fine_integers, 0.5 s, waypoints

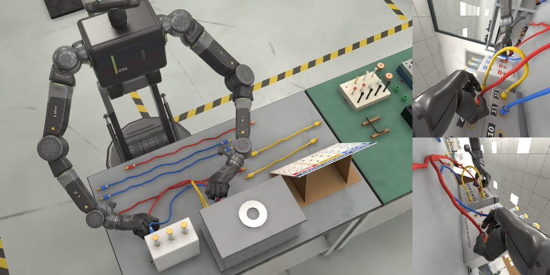R 651 -160 60, 70 41 -58, -1 82 57, 9, tips 18 30 106, 18 65 108, 6 43 76, -10 40 66, -22 39 59. L 648 99 129, 71 -39 -58, -1 82 -57, 8, tips 18 -30 106, 18 -63 108, 6 -43 72, -10 -41 63, -22 -39 57. Base. Camera 1213 -183 1745, -45 19 -87, 41 91 -1
65079,-16013,5990,2784,22720,7166,864,1775,3047,10650,1759,6477,10751,592,4344,7636,-981,4000,6597,-2160,3937,5913,64807,9941,12949,-3112,22599,-7059,795,1793,-3008,10644,1829,-6308,10826,609,-4299,7203,-1043,-4094,6286,-2166,-3927,5667,0,0,0

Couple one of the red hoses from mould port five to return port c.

65140,-15996,5913,2786,22742,7180,172,1783,3452,10662,1868,5811,10833,591,4346,7450,-984,3988,6594,-2070,3859,5984,64784,10023,12969,-3106,22597,-7078,25,1787,-3514,10638,1861,-5724,10831,609,-4328,7357,-1039,-4000,6600,-2156,-3934,5932,14,-1,-2
